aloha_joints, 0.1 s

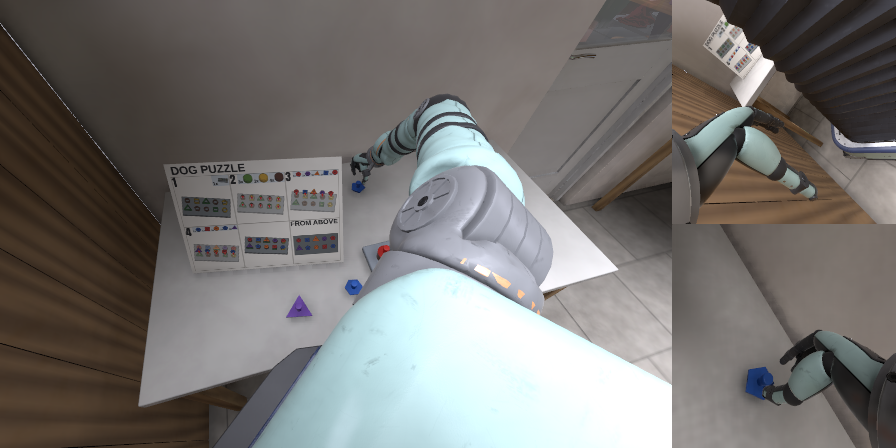R joints 39 75 -101 48 28 16 87, 370 -682 820, 0 0 -100, 94 -35 0, 24, tips 13 14 104, 13 64 105, 5 36 62. L joints -56 59 -10 121 92 -26 -67, 67 329 815, 0 0 -100, -62 79 0, 81, tips 13 10 103, 18 -89 104, 3 -90 105. Torso joints 352. Base. Head -55 52. Camera 49 -62 1475, 33 -50 -80, -82 -57 3
[-0.975, 1.031, -0.169, 2.112, 1.609, -0.462, -1.177, 1.00, 0.013, 0.010, 0.103, 0.018, -0.089, 0.104, 0.003, -0.090, 0.105, 0.674, 1.318, -1.763, 0.842, 0.488, 0.272, 1.523, 0.29, 0.013, 0.014, 0.104, 0.013, 0.064, 0.105, 0.005, 0.036, 0.062, 0.352, 0.000, 0.000, 0.000, -0.958, 0.908]

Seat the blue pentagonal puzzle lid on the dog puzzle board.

[-0.975, 1.031, -0.169, 2.112, 1.609, -0.462, -1.176, 1.00, 0.013, 0.010, 0.103, 0.018, -0.089, 0.104, 0.003, -0.090, 0.105, 0.662, 1.300, -1.758, 0.817, 0.489, 0.282, 1.518, 0.27, 0.013, 0.017, 0.104, 0.013, 0.062, 0.105, 0.005, 0.037, 0.062, 0.352, 0.000, 0.000, 0.000, -0.958, 0.908]
